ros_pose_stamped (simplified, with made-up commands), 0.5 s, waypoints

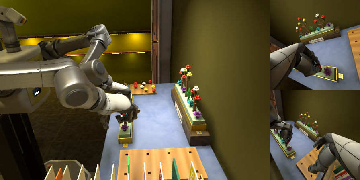R 569 -386 230, -6 33 -94, 91 40 8, 69, tips 12 9 134, 26 93 136, 7 93 135, -11 43 71. L 569 -171 147, 0 0 -100, -81 -59 0, 8, tips 16 -36 134, 26 -59 136, 7 -63 135, -11 -43 72. Base. Camera 640 -918 586, -2 91 -42, 100 0 -5
right_pose: {position: {x: 0.5689, y: -0.3862, z: 0.2298}, orientation: {x: -0.535, y: -0.827, z: -0.123, w: 0.118}}
right_gripper: {position: 0.0685}
right_thumb: {thumb_x: 0.0117, thumb_y: 0.0086, thumb_z: 0.1341}
right_index: {index_x: 0.0258, index_y: 0.0932, index_z: 0.1360}
right_middle: {middle_x: 0.0067, middle_y: 0.0935, middle_z: 0.1354}
right_ring: {ring_x: -0.0110, ring_y: 0.0432, ring_z: 0.0712}
left_pose: {position: {x: 0.5691, y: -0.1710, z: 0.1467}, orientation: {x: -0.891, y: 0.454, z: -0.001, w: 0.002}}
left_gripper: {position: 0.0084}
left_thumb: {thumb_x: 0.0162, thumb_y: -0.0365, thumb_z: 0.1343}
left_index: {index_x: 0.0261, index_y: -0.0590, index_z: 0.1360}
left_middle: {middle_x: 0.0072, middle_y: -0.0632, middle_z: 0.1354}
left_ring: {ring_x: -0.0108, ring_y: -0.0435, ring_z: 0.0717}
base: {forward: 0.0000, left: 0.0000, turn_left: 0.000}

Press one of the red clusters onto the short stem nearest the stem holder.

right_pose: {position: {x: 0.5690, y: -0.3866, z: 0.2296}, orientation: {x: -0.535, y: -0.827, z: -0.123, w: 0.118}}
right_gripper: {position: 0.0687}
right_thumb: {thumb_x: 0.0113, thumb_y: 0.0085, thumb_z: 0.1341}
right_index: {index_x: 0.0258, index_y: 0.0933, index_z: 0.1360}
right_middle: {middle_x: 0.0067, middle_y: 0.0934, middle_z: 0.1354}
right_ring: {ring_x: -0.0111, ring_y: 0.0440, ring_z: 0.0707}
left_pose: {position: {x: 0.5690, y: -0.1718, z: 0.1434}, orientation: {x: -0.873, y: 0.487, z: -0.002, w: -0.001}}
left_gripper: {position: 0.0000}
left_thumb: {thumb_x: 0.0162, thumb_y: -0.0412, thumb_z: 0.1332}
left_index: {index_x: 0.0251, index_y: -0.0570, index_z: 0.1350}
left_middle: {middle_x: 0.0069, middle_y: -0.0592, middle_z: 0.1341}
left_ring: {ring_x: -0.0108, ring_y: -0.0435, ring_z: 0.0669}
base: {forward: -0.0001, left: 0.0001, turn_left: 0.000}
